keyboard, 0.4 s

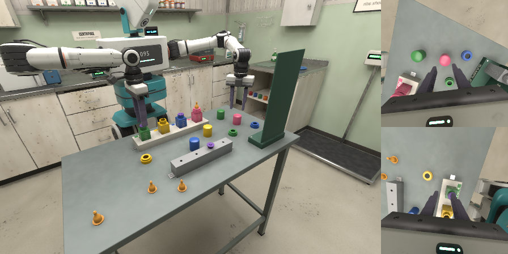R -220 345 679, 0 100 0, -59 0 81, 42. L 238 379 880, 0 100 0, 91 0 -41, 50. Base. Camera 485, -2 49 87, 100 3 0

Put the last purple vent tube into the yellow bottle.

R> d25 f21 s85 L> a49 f2 s82 j1
